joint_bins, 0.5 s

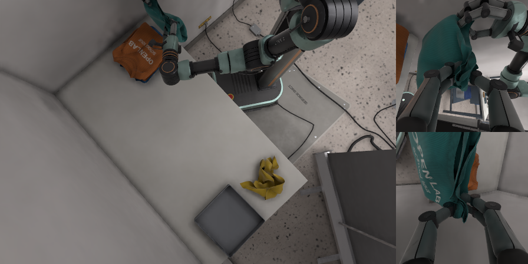R joints 2 -2 112 18 -88 -33, 519 -161 271, 41 33 -85, 69 50 53, 0, tips 0 -10 145, 12 5 147, -12 8 146. L joints 12 -8 74 64 -95 61, 453 -52 266, -15 -94 -30, -44 -21 87, 0, tips 0 11 144, 12 -4 146, -12 -4 146. Torso joints 942. Base. Camera 455 500 1322, -2 -10 -99, -98 19 0

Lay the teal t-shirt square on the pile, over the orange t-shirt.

129 127 105 130 151 121 0 128 128 128 128 128 128 128 128 128 138 130 103 119 138 111 0 128 128 128 128 128 128 128 128 128 128 128 128 128
